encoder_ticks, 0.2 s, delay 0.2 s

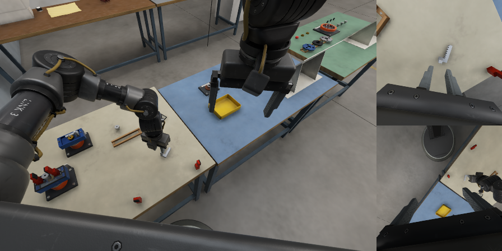R joints 151 8 -123 123 -38 39 -154, 379 -76 493, 0 0 -100, 0 100 0, 110. L joints 83 22 -122 98 -57 -11 -29, 468 185 84, 0 0 -100, -24 -97 0, 30. Torso joints 876. Camera 123 7 763, 59 7 -81, 12 -99 0
3763,2137,647,3445,1617,2497,292,110,2989,2293,663,3164,1402,1918,1722,30,876

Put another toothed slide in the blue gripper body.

3763,2138,647,3446,1617,2496,292,110,2957,2274,654,3122,1423,1908,1684,30,876
